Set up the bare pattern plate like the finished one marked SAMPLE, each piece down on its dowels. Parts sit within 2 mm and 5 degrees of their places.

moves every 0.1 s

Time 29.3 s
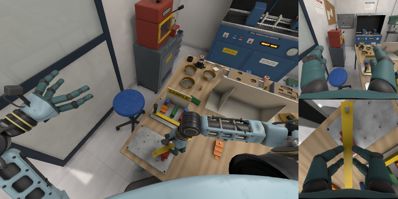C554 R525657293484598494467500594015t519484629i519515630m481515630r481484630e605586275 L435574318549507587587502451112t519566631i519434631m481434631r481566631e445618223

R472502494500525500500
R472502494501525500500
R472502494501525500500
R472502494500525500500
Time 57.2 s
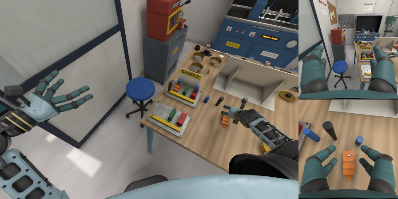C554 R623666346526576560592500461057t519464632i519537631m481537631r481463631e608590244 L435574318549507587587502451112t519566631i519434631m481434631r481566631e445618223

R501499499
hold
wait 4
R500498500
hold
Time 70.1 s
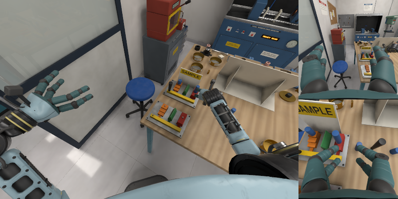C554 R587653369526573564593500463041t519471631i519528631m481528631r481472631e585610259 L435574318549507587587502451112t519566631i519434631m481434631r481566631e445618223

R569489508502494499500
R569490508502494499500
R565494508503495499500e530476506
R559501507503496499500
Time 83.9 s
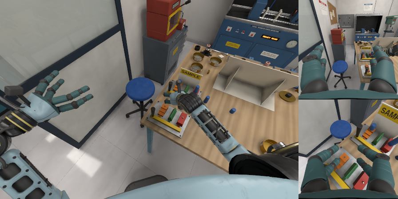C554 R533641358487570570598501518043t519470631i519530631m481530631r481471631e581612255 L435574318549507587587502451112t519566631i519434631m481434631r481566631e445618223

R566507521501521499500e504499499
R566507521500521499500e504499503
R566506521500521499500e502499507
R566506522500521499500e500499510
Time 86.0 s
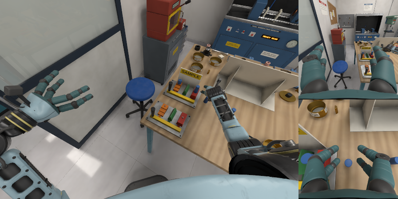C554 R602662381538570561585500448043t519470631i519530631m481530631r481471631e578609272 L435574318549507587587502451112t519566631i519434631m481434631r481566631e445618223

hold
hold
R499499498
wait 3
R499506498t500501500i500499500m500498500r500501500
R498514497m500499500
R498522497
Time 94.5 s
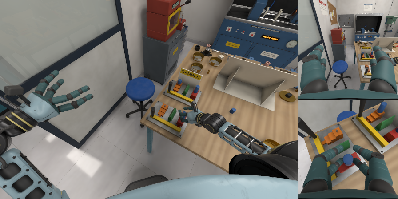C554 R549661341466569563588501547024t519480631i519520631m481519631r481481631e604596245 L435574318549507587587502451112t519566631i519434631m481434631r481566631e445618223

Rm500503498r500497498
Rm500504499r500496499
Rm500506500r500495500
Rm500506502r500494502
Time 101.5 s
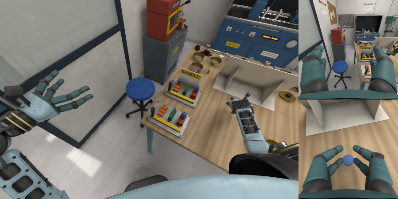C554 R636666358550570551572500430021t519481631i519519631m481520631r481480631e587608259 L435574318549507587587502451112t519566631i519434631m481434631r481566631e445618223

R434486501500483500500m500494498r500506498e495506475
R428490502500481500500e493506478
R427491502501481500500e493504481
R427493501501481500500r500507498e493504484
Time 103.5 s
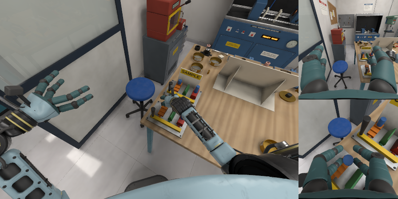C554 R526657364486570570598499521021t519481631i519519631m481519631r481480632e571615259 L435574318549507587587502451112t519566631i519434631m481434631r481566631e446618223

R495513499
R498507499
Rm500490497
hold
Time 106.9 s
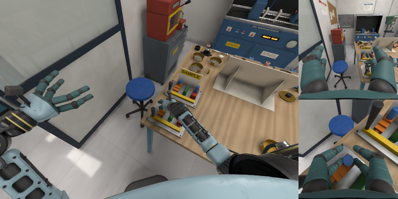C554 R524667364484570570598500522022t519480631i519519631m481519631r481481631e568616259 L435574318549507587587502451112t519566631i519434631m481434631r481566631e446618223

Rm500500497r500501497
Rm500501498r500499498
Rm500502499r500498499
Rm500503500r500497500
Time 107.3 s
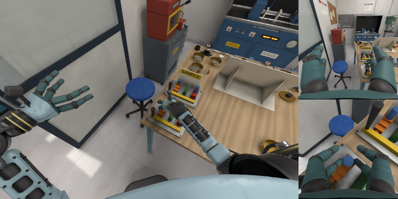C554 R524667364484570570598500522041t519471631i519528631m481521629r481478629e568616259 L435574318549507587587502451112t519566631i519434631m481434631r481566631e445618223

Rm500505501r500496501
R500499499m500506502r500494502
Rm500506502r500494502
R500493499
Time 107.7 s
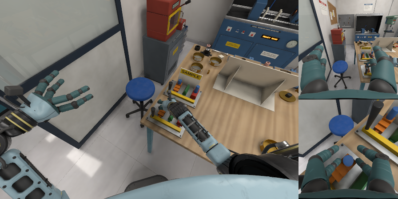C554 R524667364484570570598500522041t519471631i519529631m481527631r481473631e568616259 L435574318549507587587502451112t519566631i519434631m481434631r481566631e445618223

R500482499e507498502
R500469497
R498457494
R495452485
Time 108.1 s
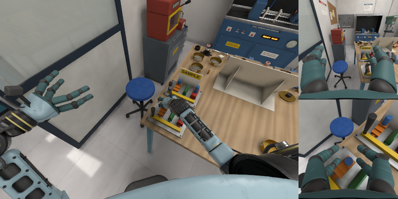C554 R523657363484570570598500522041t519471631i519529631m481529631r481471631e571615259 L435574318549507587587502451112t519566631i519434631m481434631r481566631e445618223

R490453473
R487456461e506501479
R484457455
R483458453
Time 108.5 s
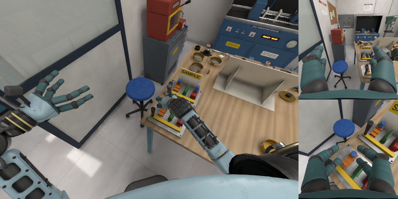C554 R519642351484570570597500522041t519471631i519529631m481529631r481471631e572615253 L435574318549507587587502451112t519566631i519434631m481434631r481566631e445618223

R483460453
R486465459
R489472467
R493481478500500500500
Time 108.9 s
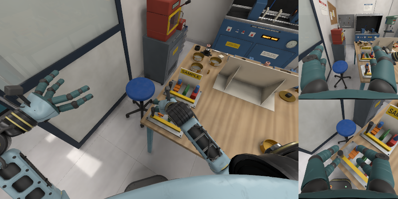C554 R515631339484570570597500522041t519471631i519529631m481529631r481471631e571616246 L435574318549507587587502451112t519566631i519434631m481434631r481566631e445618224

R495489487
R498495493
hold
hold
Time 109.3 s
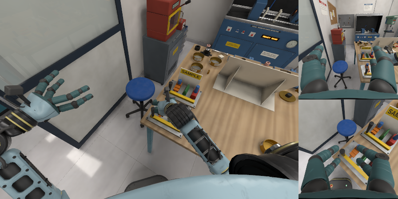C554 R514629337484570570597500522041t519471631i519529631m481529631r481471631e571616244 L435574318549507587587502451112t519566631i519434631m481434631r481566631e445618223

hold
hold
hold
hold
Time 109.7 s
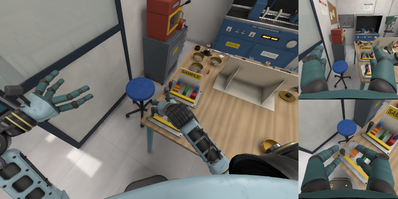C554 R514629337484570570597500522041t519471631i519529631m481529631r481471631e571616244 L435574318549507587587502451112t519566631i519434631m481434631r481566631e445618223

hold
hold
hold
hold
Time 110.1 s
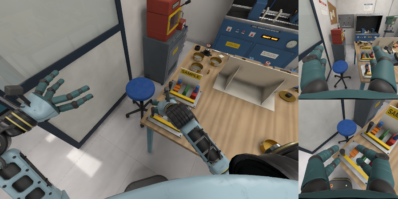C554 R514629337484570570597500522041t519471631i519529631m481529631r481471631e571616244 L435574318549507587587502451112t519566631i519434631m481434631r481566631e445618223

done
